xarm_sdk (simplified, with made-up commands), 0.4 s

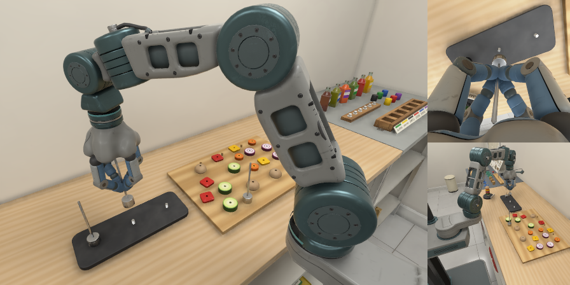R 580 243 146, 0 0 -100, -93 -36 0, 0, tips 0 -10 154, 9 0 153, 0 7 153, -9 0 153. Base. Camera 115 343 516, 67 -53 -52, -62 -78 -1
arm.set_servo_cartesian([579.6, 242.6, 145.8, -179.7, 0.2, -69.1])
arm.set_gripper_position(0)
arm.move_thumb(0.0, -10.5, 153.7)
arm.move_index(8.9, 0.0, 152.9)
arm.move_middle(0.0, 7.3, 152.5)
arm.move_ring(-8.5, 0.0, 153.2)
base.move(0.0, 0.0, 0.0)

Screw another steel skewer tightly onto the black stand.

arm.set_servo_cartesian([579.9, 242.9, 102.9, -179.8, 0.1, -69.1])
arm.move_thumb(0.0, 4.7, 144.6)
arm.move_index(-15.0, -1.0, 135.8)
arm.move_middle(0.0, -12.7, 138.5)
arm.move_ring(15.5, -1.0, 135.2)
base.move(0.1, 0.0, 0.0)
